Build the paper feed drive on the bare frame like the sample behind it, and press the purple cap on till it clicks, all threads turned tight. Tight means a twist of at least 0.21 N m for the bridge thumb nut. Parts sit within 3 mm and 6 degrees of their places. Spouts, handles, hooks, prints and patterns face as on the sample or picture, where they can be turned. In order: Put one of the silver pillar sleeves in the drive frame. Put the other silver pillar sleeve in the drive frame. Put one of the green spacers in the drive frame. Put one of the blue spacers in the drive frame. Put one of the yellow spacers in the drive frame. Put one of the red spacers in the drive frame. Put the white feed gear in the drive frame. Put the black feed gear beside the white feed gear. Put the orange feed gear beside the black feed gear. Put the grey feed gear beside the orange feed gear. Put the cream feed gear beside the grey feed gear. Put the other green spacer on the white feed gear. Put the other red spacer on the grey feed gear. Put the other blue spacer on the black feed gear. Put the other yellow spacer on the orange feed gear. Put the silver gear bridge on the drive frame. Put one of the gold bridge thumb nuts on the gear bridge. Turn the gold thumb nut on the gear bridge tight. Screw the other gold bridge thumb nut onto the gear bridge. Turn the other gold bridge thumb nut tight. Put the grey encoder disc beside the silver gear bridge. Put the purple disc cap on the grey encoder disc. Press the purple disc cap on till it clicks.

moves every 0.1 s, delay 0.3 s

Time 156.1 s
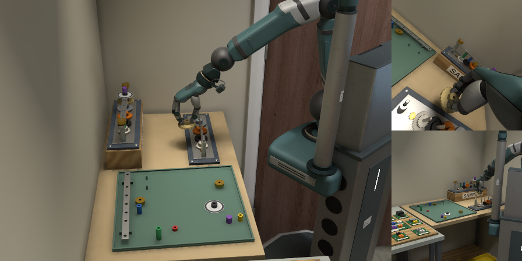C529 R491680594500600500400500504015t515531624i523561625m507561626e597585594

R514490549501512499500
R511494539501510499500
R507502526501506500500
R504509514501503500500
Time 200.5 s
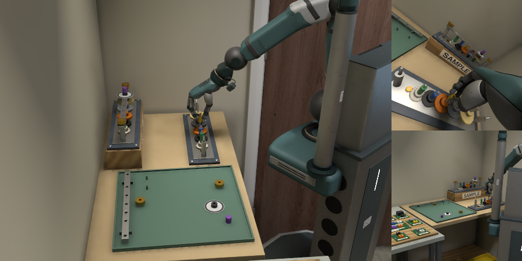C529 R502684605500600500401500514006t515536624i524558625m507558625e605585594

R501512501
R501514501
R501512500t500504499m500498500
R500507500t500501500i500499500m500499500
Rt500499500i500501500m500501500
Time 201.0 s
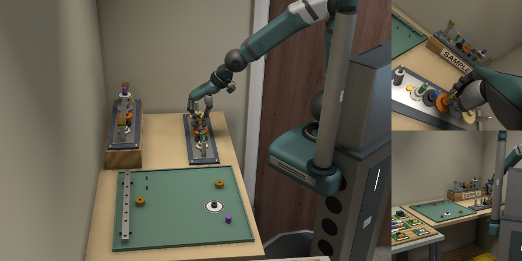C529 R502686605500600500401500514006t515536624i524558625m507558625e603585594

Rt500497500i500503500m500503499
R500500500t500495500i500506500m500505500
Rt500495500m500505500
Ri500503500
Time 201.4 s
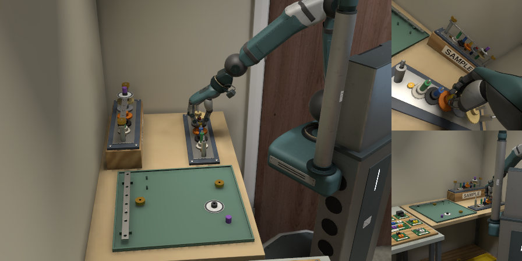C529 R502690605500600500401500514007t515535625i524558626m507558626e601585595

Rt500499500
hold
hold
R500491500
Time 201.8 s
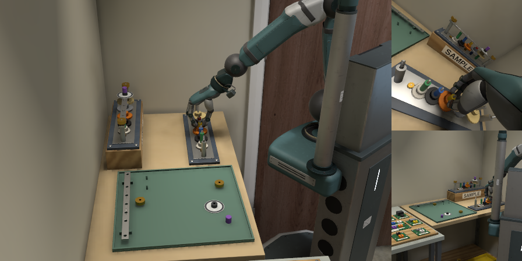C529 R502690605500600500401500514017t515531625i524563626m507563626e601585595

R499482499t500495500i500505500m500504500
R496479491500497501500
R491483482500495500500
R483492470500491500500
R477501459500489500500
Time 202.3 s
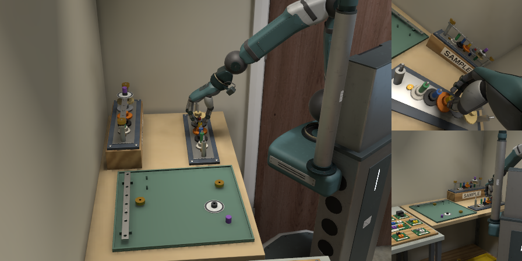C529 R502686604500600500401500514019t515530625i524564625m507564626e604585594

R474506452500488500500
R474506449500488500500
R474506448499489500500
R474506447499489500500
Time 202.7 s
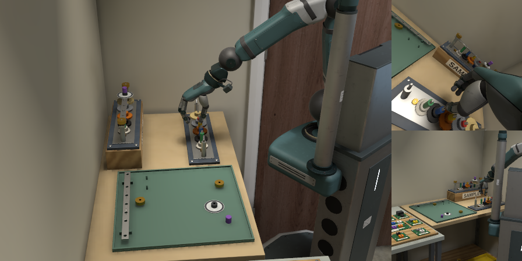C529 R496683593500600501400500502027t515525625i524568626m507568626e600585594

R474507447499490501500
R474506447499490501500
R474506448500491500500
R474506448500491500500
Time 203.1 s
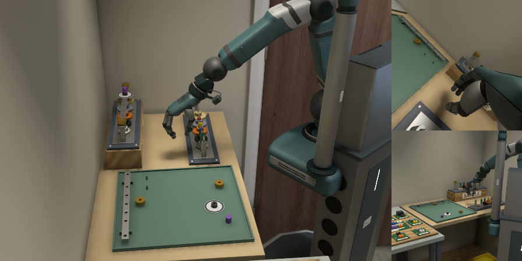C529 R484685573501600501401501485027t515525625i524568626m507568626e587587591

R474507448499492501500
R474507448499493501500
R474506448499493501500
R474506448500493501500
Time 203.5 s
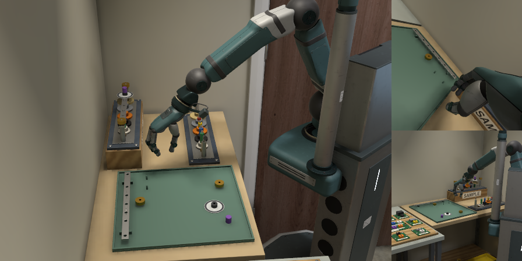C529 R473687552501600501404501471027t515525625i524568626m507568626e573592585

R474506449500494501500
R474507451499495500500
R477507456499495500500
R482507463500496501500
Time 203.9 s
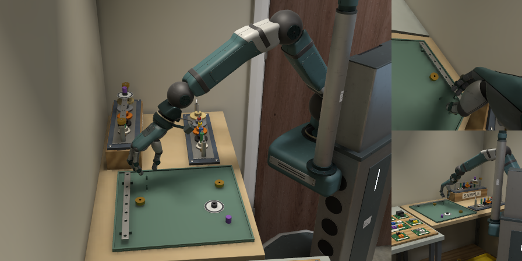C529 R461690530500600501408500461027t515525625i524568626m507568626e560600575

R489510477
R495513488499499501500
R498509496
hold
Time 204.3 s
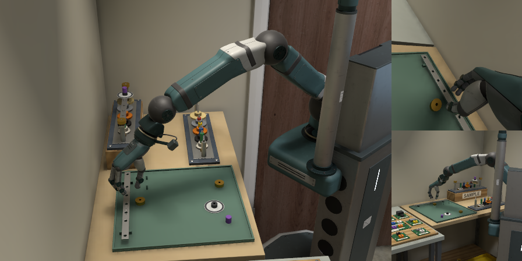C529 R451693512501600501411501455027t515525625i524568626m507568626e550612566

hold
hold
hold
R499505500
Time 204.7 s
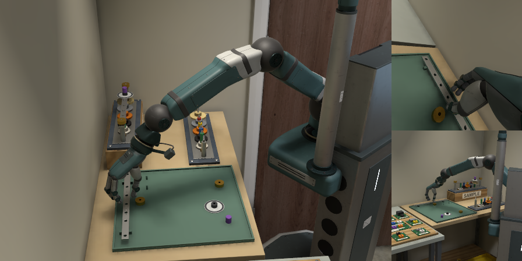C529 R450696509500600500411500454027t515525625i524568626m507568626e548615564

R498510500
R498512500
R499510500
R500506500
hold
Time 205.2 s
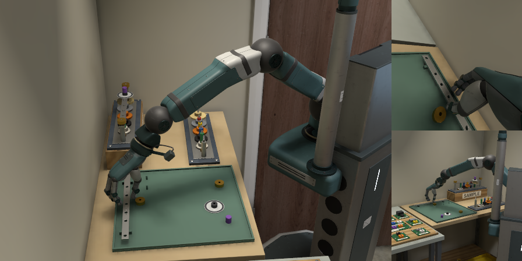C529 R449698509500600500411500454027t515525625i524568626m507568626e547615564

R501500501
R502500501
hold
R501501500
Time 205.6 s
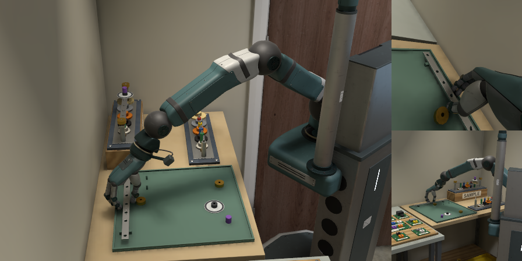C529 R449701509500600500411500454027t515526625i524568626m507568626e546617564

Rt500507500i500494500m500494500
hold
Ri500494500m500494500
Rt500501500i500499500m500494500
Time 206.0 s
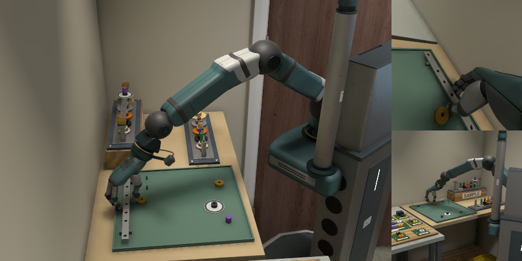C529 R450702509500600500411500454027t515526625i524568626m507568626e547616564

Rm500494499
Rm500494499
Rt500504499i499496499m500499499
Rt501510498i499494499m499498499
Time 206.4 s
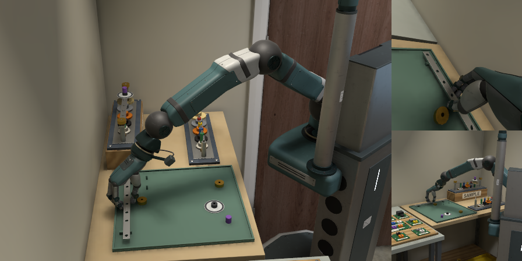C529 R450702509500600500411500454018t515529625i524565626m507561626e547616564

Rt501515496i499492498m499496498
Rt502517495i499492498m499494497
hold
Ri499492498m500493497
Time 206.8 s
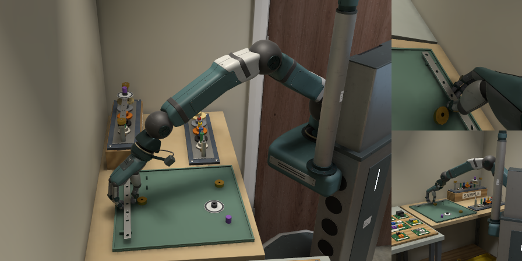C529 R450702509500600500411500454017t515529625i524564626m507558625e547616564

Rt501514496
hold
hold
R500490500
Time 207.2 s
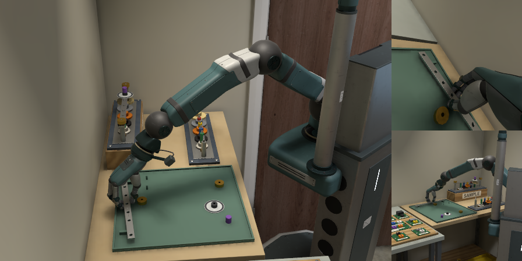C529 R450702509500600500411500454014t515532625i524563626m506559625e547616564

R501480500
R505472502
R512471504
R526479508500499500500
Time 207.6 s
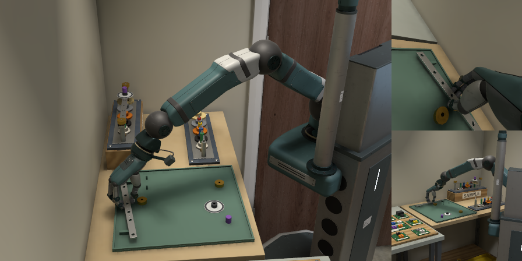C529 R450701509500600500411500454014t514531625i525563626m507559625e547616564

R539490512
R547496518501498500500
R549497524
R544496532501500500500
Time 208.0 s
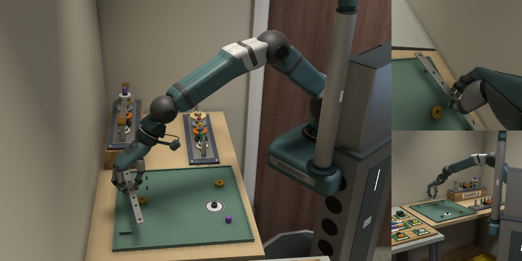C529 R455690511499600500411499454014t514531625i525562626m507559626e553608567

R538494540502501500500
R529493547502503500500
R523492551503504500500
R520491553503504501500t503515496m499492497
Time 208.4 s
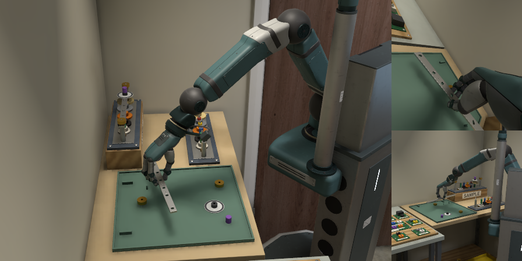C529 R475688521498600500412499452014t514531625i525562626m507559626e569596575

R520491554503505501500
R519491554503506500500
R519491554503506500500
R519491555503507500500
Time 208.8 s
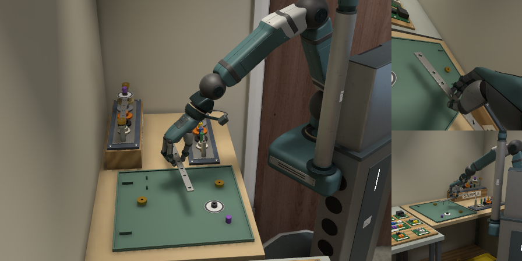C529 R486685541497600504410499456014t514532625i525562626m507559626e583588585

R519491556503508501500
R518491556503508500500
R518491555504509500500
R519491556503510500500
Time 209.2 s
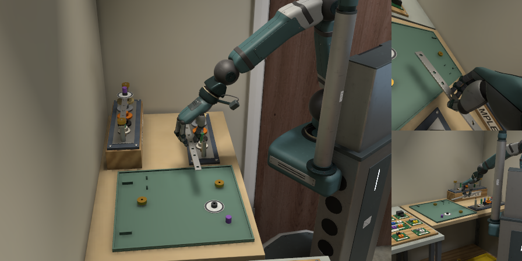C529 R495682563496600507406499465014t514531625i525562626m506559626e597585592

R519491556503510500500
R517491552503510500500
R514492545503509500500
R511497533502507499500
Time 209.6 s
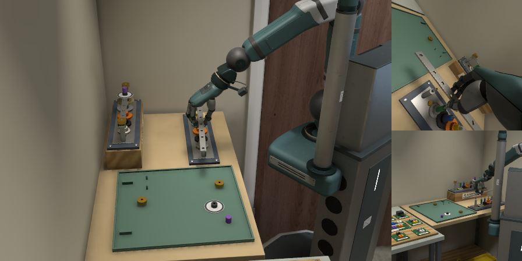C529 R503678585496599512403499478014t514531625i525562626m506559626e611585594

R506501521502504499500
R502503512
hold
hold
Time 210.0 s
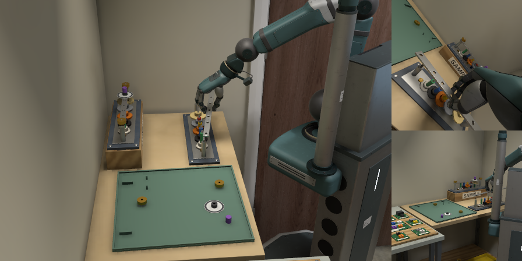C529 R510675602498599515400500490014t514531625i525562626m506559626e619586593

hold
hold
hold
R497501501
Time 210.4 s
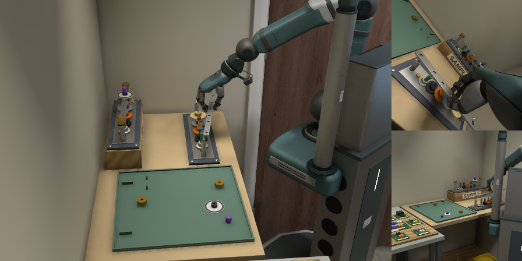C529 R511676605499599516400500491014t514531625i525562626m506559626e619586592

R493502501501499501500
R493504501
R495505500501499500500
R497506500
R499506500
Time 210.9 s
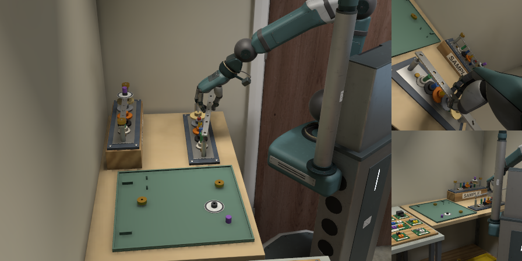C529 R509677606498598517400500491014t514531625i525562626m506559626e617585593

R500507500
R500506500
R500504500
hold
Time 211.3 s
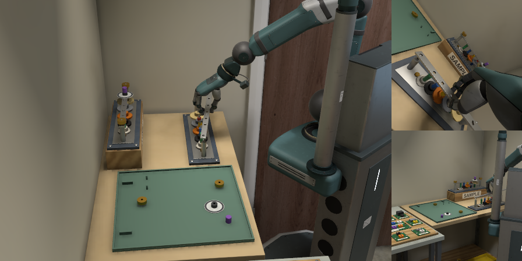C529 R508680606498598518401500490014t514531625i525562626m506559626e614585593

hold
hold
R496500500
R492500500
R489500500
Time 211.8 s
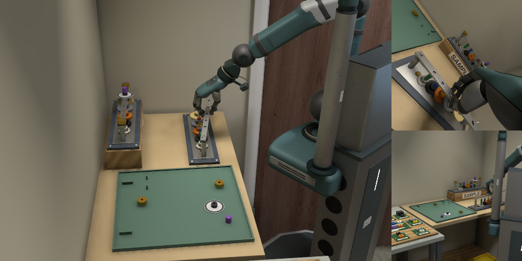C529 R508681606498598518401500490014t514531625i525562626m506559626e613585593

R489499500500499500500t504514496i498493498m500491496
R490499500
R491500500
R494500500
